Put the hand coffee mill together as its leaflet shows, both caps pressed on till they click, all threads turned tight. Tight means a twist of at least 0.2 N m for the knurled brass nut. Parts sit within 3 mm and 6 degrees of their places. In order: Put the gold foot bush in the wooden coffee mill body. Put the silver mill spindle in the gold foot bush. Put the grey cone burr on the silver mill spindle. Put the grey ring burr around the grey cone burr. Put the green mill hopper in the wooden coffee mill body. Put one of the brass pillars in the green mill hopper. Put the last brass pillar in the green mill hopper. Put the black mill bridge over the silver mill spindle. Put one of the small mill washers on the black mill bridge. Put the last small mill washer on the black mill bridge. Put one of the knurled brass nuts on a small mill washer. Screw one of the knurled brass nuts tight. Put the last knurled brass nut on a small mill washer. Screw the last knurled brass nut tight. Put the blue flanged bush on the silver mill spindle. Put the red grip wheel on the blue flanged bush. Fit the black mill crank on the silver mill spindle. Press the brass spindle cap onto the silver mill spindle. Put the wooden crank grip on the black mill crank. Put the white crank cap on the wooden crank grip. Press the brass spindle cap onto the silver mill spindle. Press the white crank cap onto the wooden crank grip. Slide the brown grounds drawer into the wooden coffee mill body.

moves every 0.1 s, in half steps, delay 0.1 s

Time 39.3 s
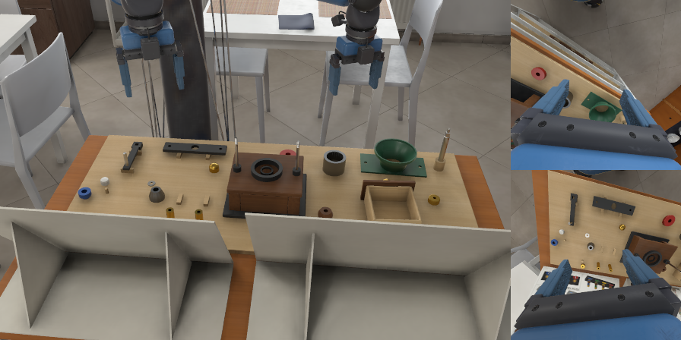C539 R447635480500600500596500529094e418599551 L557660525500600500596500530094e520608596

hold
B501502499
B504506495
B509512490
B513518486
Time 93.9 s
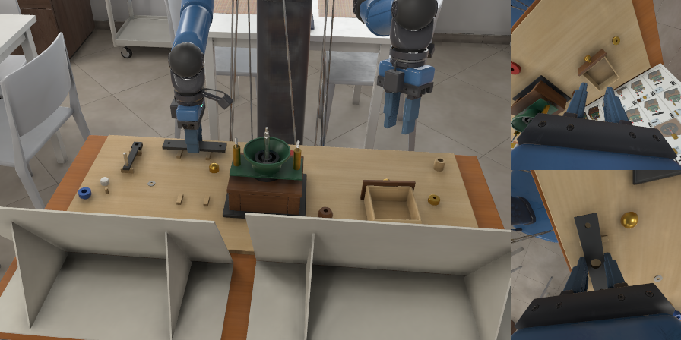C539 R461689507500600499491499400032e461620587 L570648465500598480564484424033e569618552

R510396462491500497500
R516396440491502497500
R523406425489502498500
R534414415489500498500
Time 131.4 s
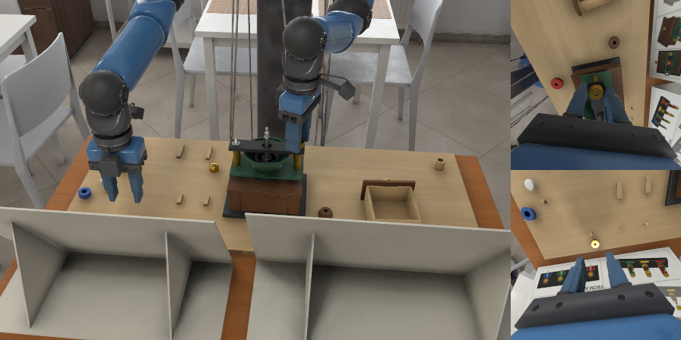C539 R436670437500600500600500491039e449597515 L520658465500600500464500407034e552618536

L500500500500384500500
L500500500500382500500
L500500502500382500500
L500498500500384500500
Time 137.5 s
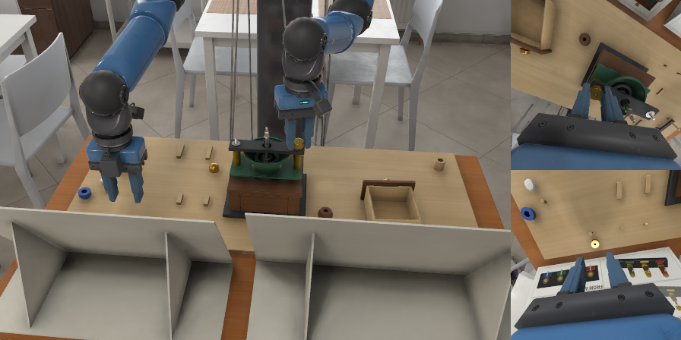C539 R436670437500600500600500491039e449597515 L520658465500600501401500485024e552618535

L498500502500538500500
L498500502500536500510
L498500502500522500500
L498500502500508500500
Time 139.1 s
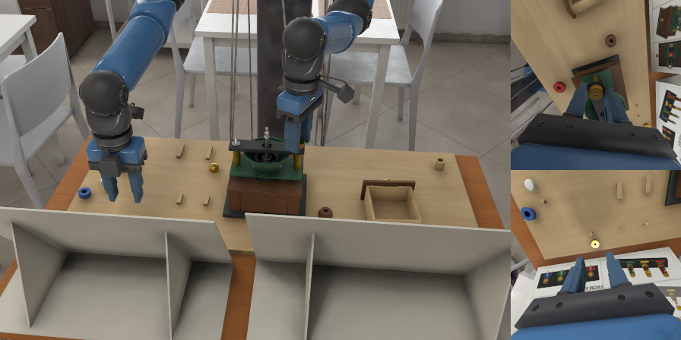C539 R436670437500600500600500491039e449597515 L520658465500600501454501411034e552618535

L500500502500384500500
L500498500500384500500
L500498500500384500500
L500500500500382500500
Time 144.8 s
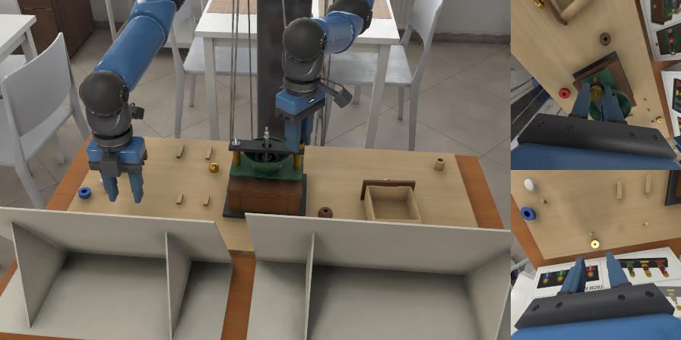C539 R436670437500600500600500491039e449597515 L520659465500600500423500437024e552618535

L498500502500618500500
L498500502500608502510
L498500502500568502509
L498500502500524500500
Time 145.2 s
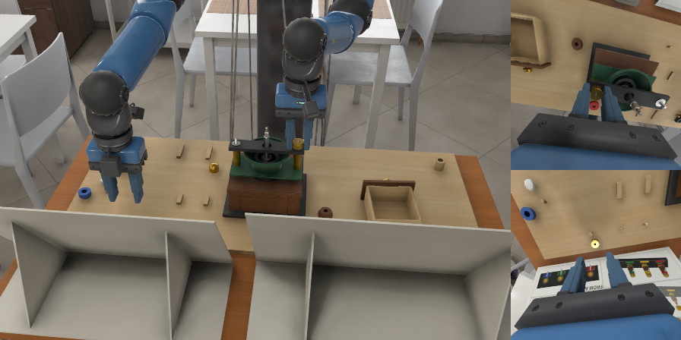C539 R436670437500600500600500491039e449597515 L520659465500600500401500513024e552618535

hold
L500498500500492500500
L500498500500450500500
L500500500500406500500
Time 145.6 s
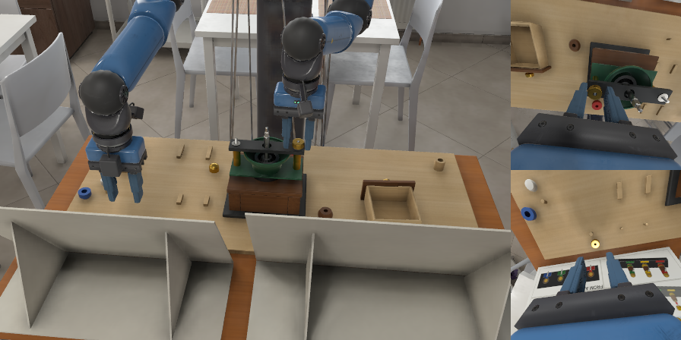C539 R436670437500600500600500491039e449597515 L520659465500600500401500510033e552618536

L500500500500386500500
L500500500500384500500
L500498500500384500500
L500498502500382500500
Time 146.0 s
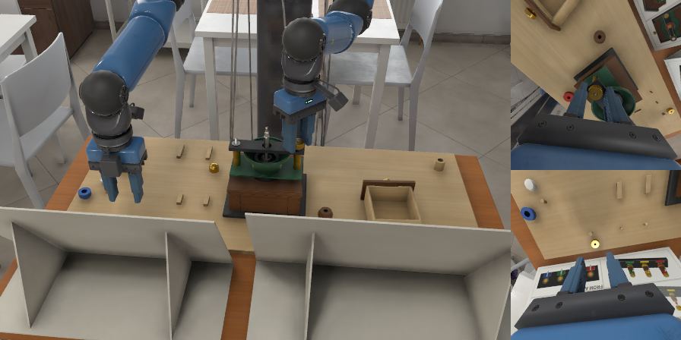C539 R436670437500600500600500491039e449597515 L520659465500600500427500432033e552618535

L500500502500382498500
L500500500502384498500
L500500500500384500500
L502498500500384500500
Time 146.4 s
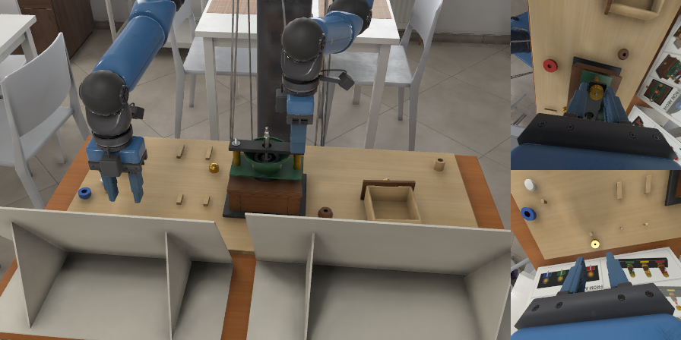C539 R436670437500600500600500491039e449597515 L520659465500600501507501400033e552618535

L500498500500382500500
L500500500500382500500
L500500502500384500500
L500500502500384498500
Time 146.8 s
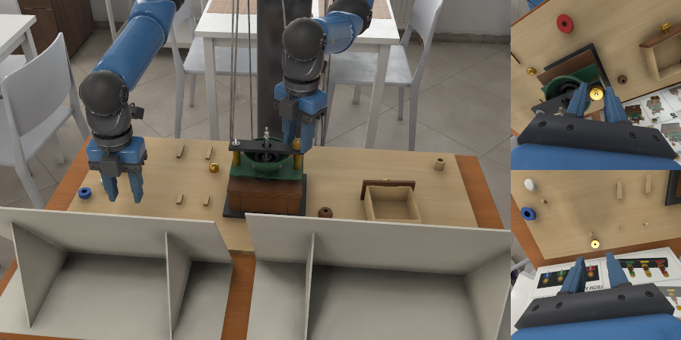C539 R436670437500600500600500491039e449597515 L520659465500600500588500453033e552618536

L500500500500384498500
L500498500500384500500
L500498500500382500500
L500500500500382500500
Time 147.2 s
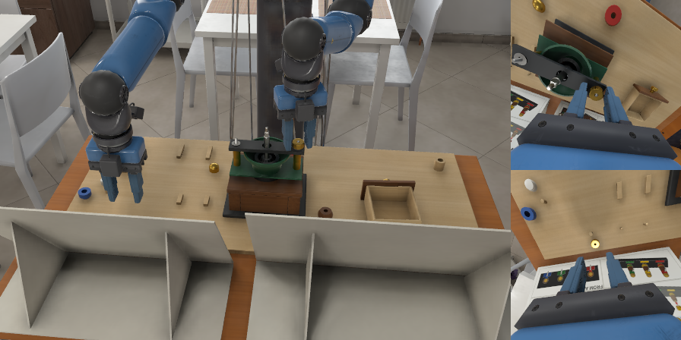C539 R436670437500600500600500491039e449597515 L520658465500600500596500529033e552618535

L500500500500384500500
L500500500500384500500
L500498502500384500500
L500498502500384500500
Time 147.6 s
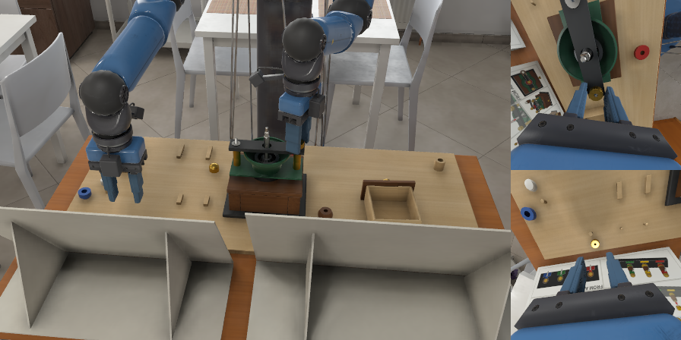C539 R436670437500600500600500491039e449597515 L520659465500600501537499593033e552618535

L500500500500384498500
L500500500500392498467
L500498500500432500500
L500500500500476500500
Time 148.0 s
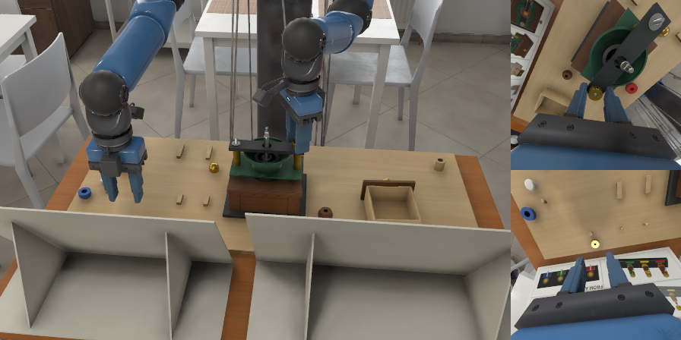C539 R436670437500600500600500491039e449597515 L520659465500600501458499591032e552618535

hold
hold
hold
L500500502500548500500
L500500502500596500500
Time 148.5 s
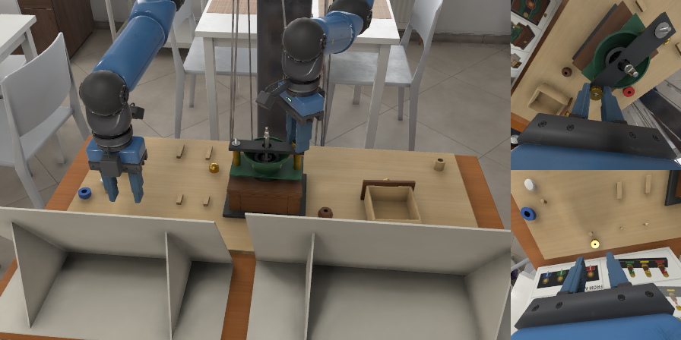C539 R436670437500600500600500491039e449597515 L520659464500600501454499589024e552618535

L500500502500610502500
L500500502500612502500
L500500502500612502500
L500500502500612502500
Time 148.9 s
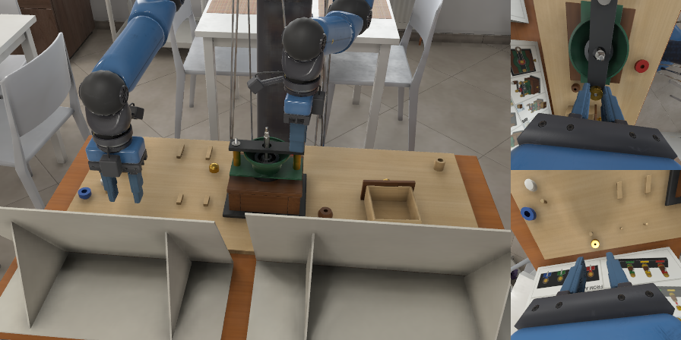C539 R436670437500600500600500491039e449597515 L520659465500600501531499595024e552618535

L500500500500612502500
L498500500500612500500
L498500500500612500500
L498500500500612502500
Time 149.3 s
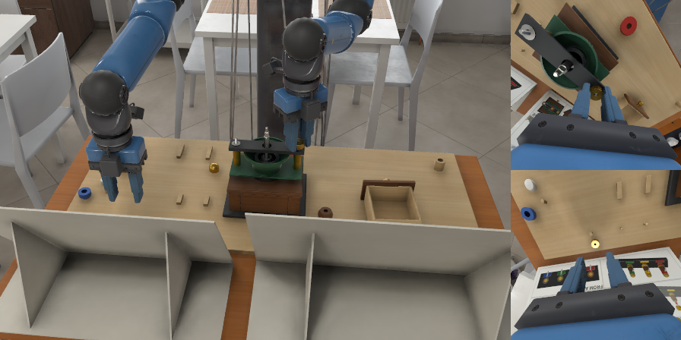C539 R436670437500600500600500491039e449597515 L520659465500600501592500539024e552618535

L498500500500612502500
L498500500500614502500
L498500500500612502500
L498500500500612502500
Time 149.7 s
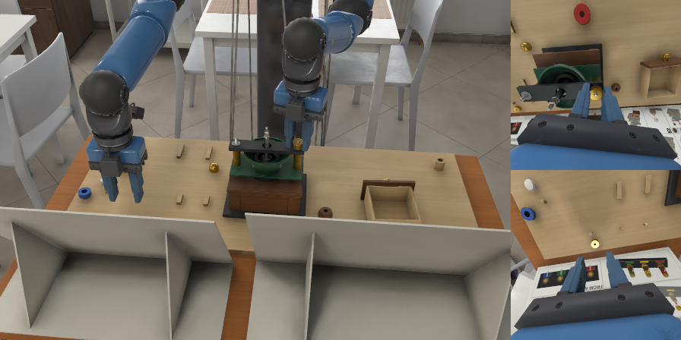C539 R436670437500600500600500491039e449597515 L520659465500600500590500456024e552618535

L498500500500612502500
L498500500502612502500
L496500501502612502500
L496500501500614502500
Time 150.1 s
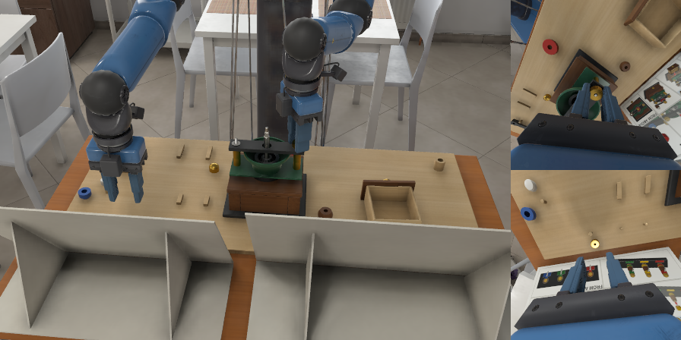C539 R436669437500600500600500491039e449597515 L521659465501600500526500403024e552618535

L496500503500614502500
L496500503502612502500
L496500503502612502500
L498500502500610502500
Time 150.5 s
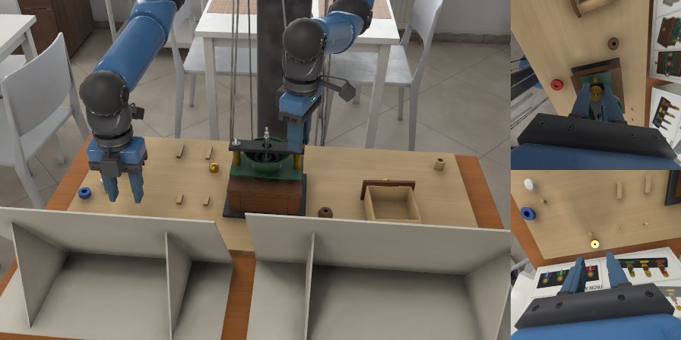C539 R436670437500600500600500491039e449597515 L520659464500600500444500417024e552618535

L500500500500584500500
L500500498500554500500
L500500500500482500500
hold
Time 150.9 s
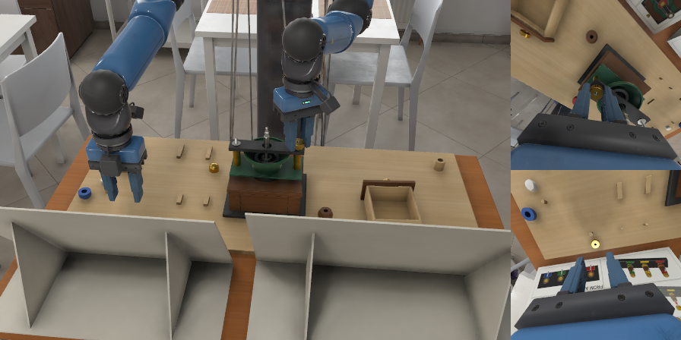C539 R436669437500600500600500491039e449597515 L520659465500600501406500465024e552618535

L500500500500488500500
hold
hold
L500500500500538500500
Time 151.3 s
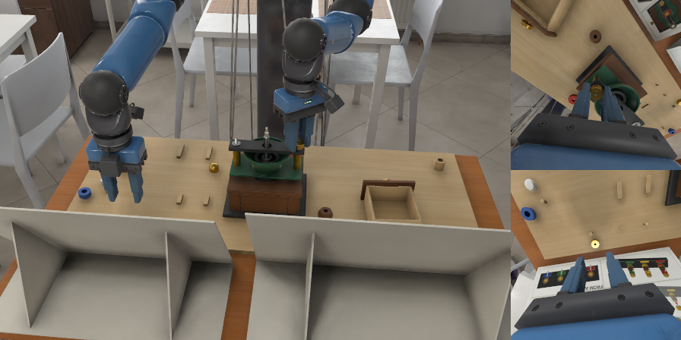C539 R436670437500600500600500491039e449597515 L520659465500600501412500452023e552618535

L502500500500576500500
L502500502500592502500
L502500502500588502500
L502500502500554500500
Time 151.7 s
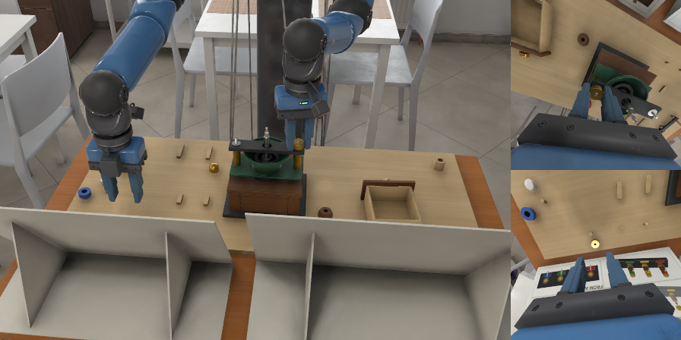C539 R436670437500600500600500491039e449597515 L520659465500600501400500495024e552618535

L500500502500520500500
hold
hold
L500500500500502500510
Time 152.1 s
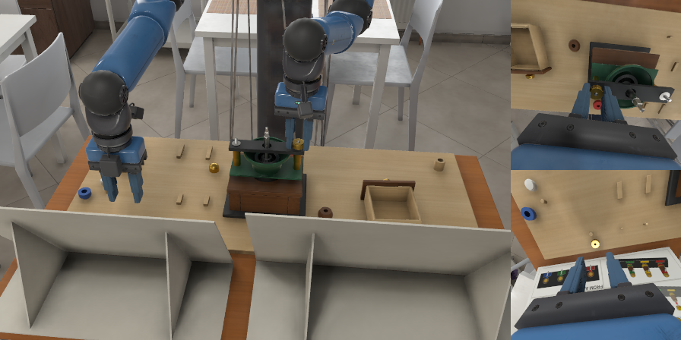C539 R436670437500600500600500491039e449597515 L520659465500600501402500518024e552618536

hold
hold
hold
hold
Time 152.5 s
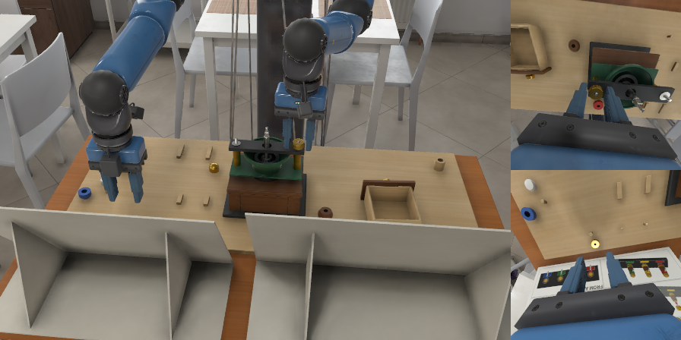C539 R436670437500600500600500491039e449597515 L520659465500600501402500519034e552618535

hold
L500496502
L500484502498496500500
L500472500498486500500
L500474502498468500500
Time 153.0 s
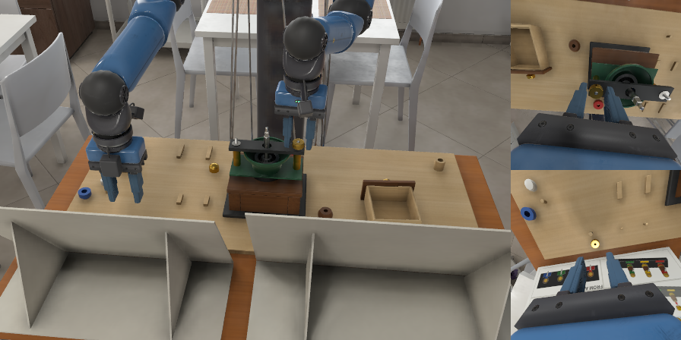C539 R436670437500600500600500491039e449597515 L520657465500600500402500518034e552618536

L499482504498452502500
L497488509498440502500
L498490511498432502500
L498492513496432503500
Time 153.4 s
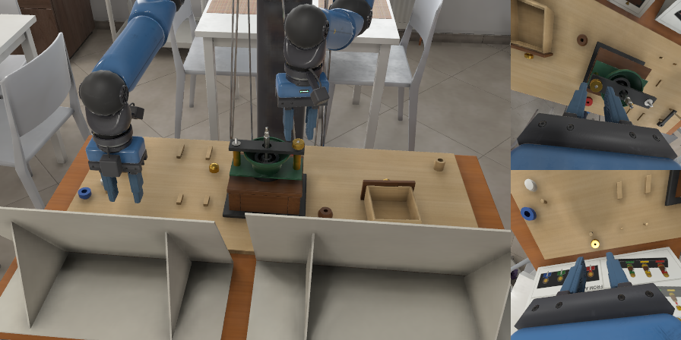C539 R436670437500600500600500491039e449597515 L520653466499600499401498484034e552619536

L498494514497432505500
L499496516499430504500
L499498516499430504522
L499498518499432506500
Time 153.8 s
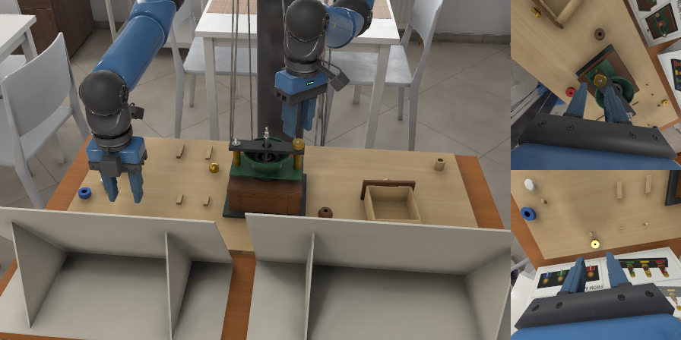C539 R436670437500600500600500491039e449597515 L520652469497600496423495436034e553620540

L497498519499432506500
L497500519499430506500
L500502520499430506500
L500502522499432508500
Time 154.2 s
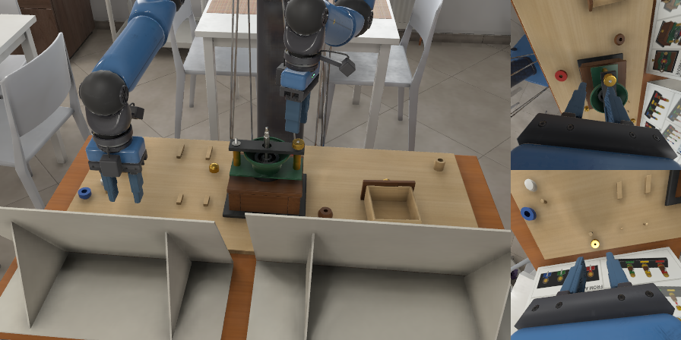C539 R436670437500600500600500491039e449597515 L519652473496600493467492406043e555622544

L500502522499432508500
L502502524499432508500
L503504526500432510500
L503506530502432510500
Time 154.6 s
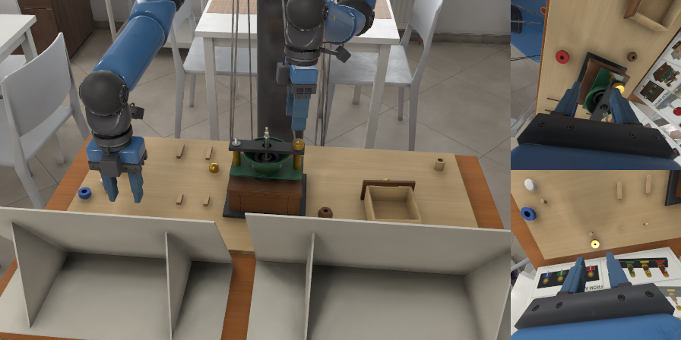C539 R436670437500600500600500491039e449597515 L519652478494599489519490402056e557624550

L504506532502432510500
L506506533502430510500
L509508537502432512500
L514510542500432512500
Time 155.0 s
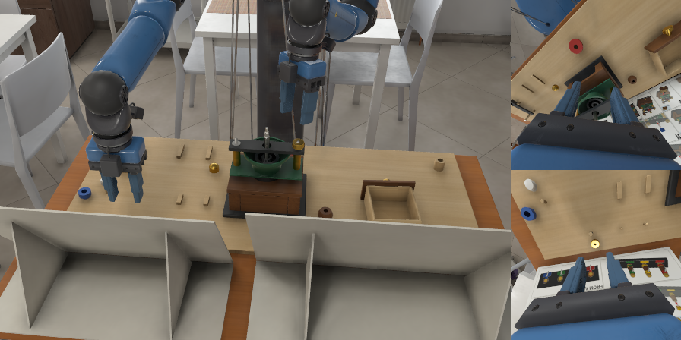C539 R436670437500600500600500491039e449597515 L520653485493599487566494425056e560626557

L520514547500432512500
L531518549502434512500
L537520546502440512500
L530526531502456510500
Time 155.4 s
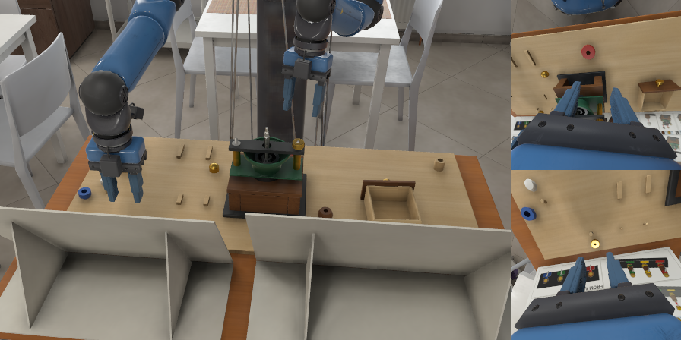C539 R436670437500600500600500491039e449597515 L525657495492598483595502468056e567628569

L519530513501474506500
L509520503500488502500
L502506500
hold
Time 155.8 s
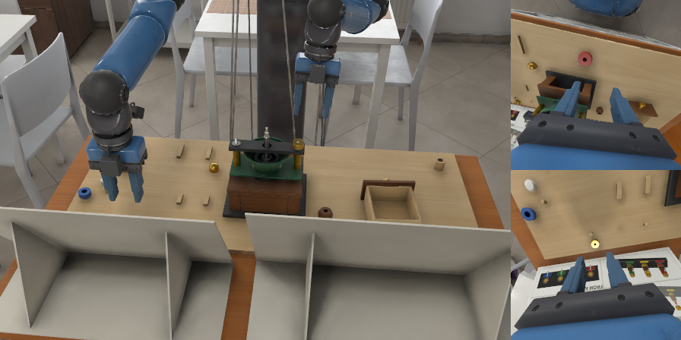C539 R436669437500600500600500491039e449597515 L529662499491598482599508491056e571628577

hold
L500500502
R500508502e500510500 L500508502e500510498
R500524500e500526500 L500524502e500526498
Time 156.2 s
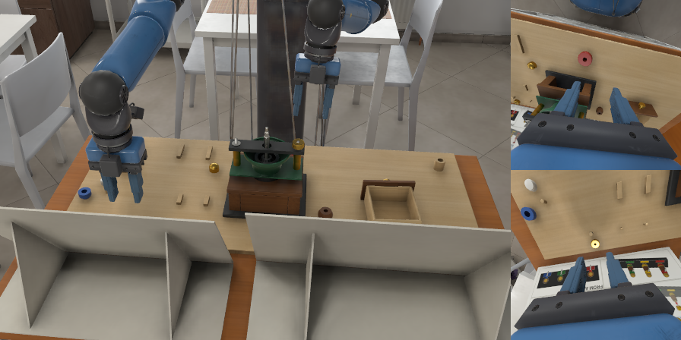C539 R436670437500600500600500491039e449597515 L529662499491598482599507491056e571628577

R500540500e500538500 L500540500e500538500
R500550498e500538498 L500550498e500540502
R500550498e500538498 L500550500e500540502
R500542500e500540500 L500544500e500542500
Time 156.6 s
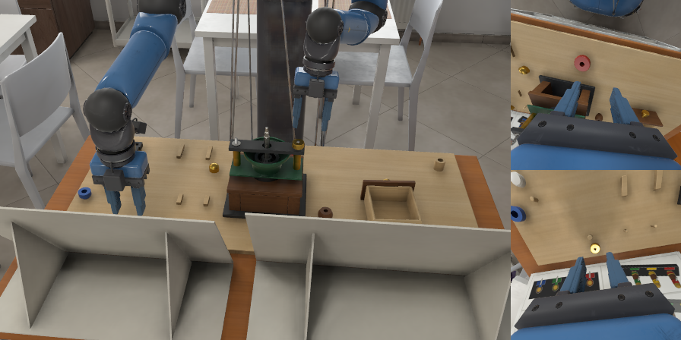C539 R436679437500600500600500491039e449604514 L529672499491598482599507491056e571635577

R500540502e500542502 L500540500e500542498
R500534502e500544502 L500534500e500540498
R500522500e501542504 L500522500e497538496
R500508500
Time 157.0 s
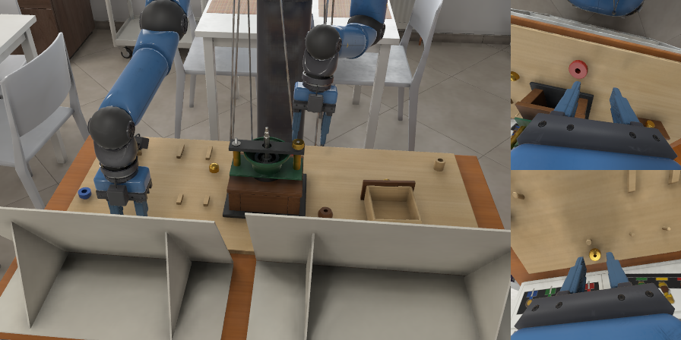C539 R436688437500600500600500491039e449613514 L529680499491598482599507491056e571644577

hold
hold
hold
hold
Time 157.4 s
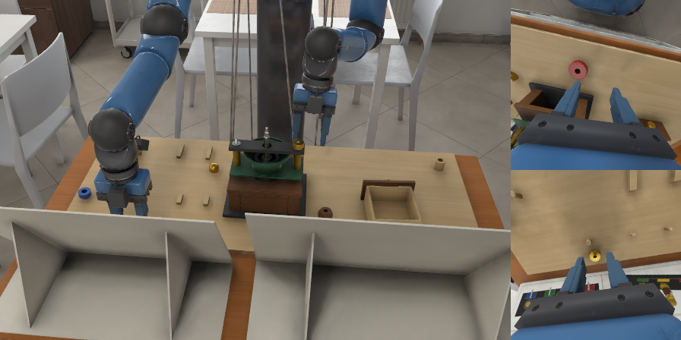C539 R436688437500600500600500491039e449616515 L529681499491598482599507491056e571647577

R498514502
R497528505
R499530504
R500524502
